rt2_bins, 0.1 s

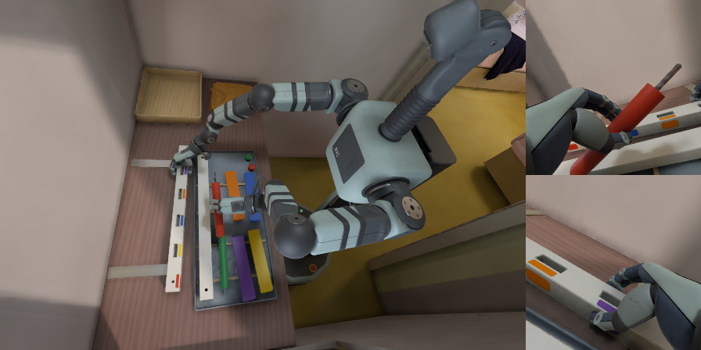R 654 -149 813, 9 48 -87, 99 -1 10, 38, tips 13 9 105, 20 59 105, 6 59 105, -9 36 47. L 514 41 935, 49 -38 -78, -87 -33 -38, 22, tips 12 -18 104, 20 -53 105, 5 -53 106, -8 -36 47. Base. Camera 546 392 1727, -22 -49 -84, -98 11 19

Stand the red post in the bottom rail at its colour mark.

0 128 128 128 128 128 128 183 128 120 130 129 132 129 128 132 130 128 128 128 128 131 130 123 127 129 231 128 128 128 128 128 128 128 128 128 128 128 128 128 128 128
